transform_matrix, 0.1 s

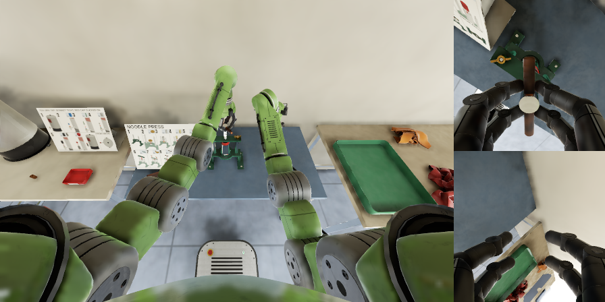R 687 -270 361, 47 -53 -71, 73 -22 65, 40, tips 18 -28 146, 18 28 146, -18 28 146, -18 -28 146. L 655 7 331, 0 1 -100, 58 -81 -1, 10, tips 18 12 147, 18 -14 147, -18 -13 147, -18 13 146. Base. Head 0 54. Camera 109 -1 884, 58 0 -82, 0 -100 0
right matrix: 0.501 0.726 0.471 0.687 0.820 -0.224 -0.527 -0.270 -0.277 0.650 -0.708 0.361; gripper: 0.040; thumb: 0.018 -0.028 0.146; index: 0.018 0.028 0.146; middle: -0.018 0.028 0.146; ring: -0.018 -0.028 0.146
left matrix: 0.813 0.582 0.004 0.655 0.582 -0.813 0.011 0.007 0.009 -0.007 -1.000 0.331; gripper: 0.010; thumb: 0.018 0.012 0.147; index: 0.018 -0.014 0.147; middle: -0.018 -0.013 0.147; ring: -0.018 0.013 0.146
base: 0.000 0.000 0.000
head: -0.001 0.950

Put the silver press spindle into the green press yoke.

right matrix: 0.501 0.726 0.471 0.686 0.820 -0.223 -0.528 -0.270 -0.278 0.650 -0.707 0.361
left matrix: 0.812 0.584 0.000 0.654 0.584 -0.811 0.009 0.006 0.005 -0.007 -1.000 0.331; gripper: 0.011; thumb: 0.018 0.013 0.146; middle: -0.018 -0.013 0.146; ring: -0.018 0.014 0.146
